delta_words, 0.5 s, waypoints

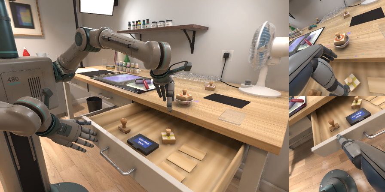R -278 306 503, -48 55 69, 86 45 24, 25, tips 56 104 74, 25 139 94, 5 150 97, -18 141 93, -40 120 81. L 104 213 561, 18 98 -1, -20 3 -98, 84, tips 15 2 122, 21 -96 121, 4 -97 123, -13 -98 119, -28 -96 101. Camera 383, 0 31 95, 100 -1 0

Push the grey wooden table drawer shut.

R right 72 down 8 away 72 tipaway 4 tipright 5 close 1t501500500i503500499r500500500l500500500 L right 13 up 55 away 19 tipaway 1 cw 17 tipleft 2 open 1t499501500i500500500m500500500r500500500l500500500
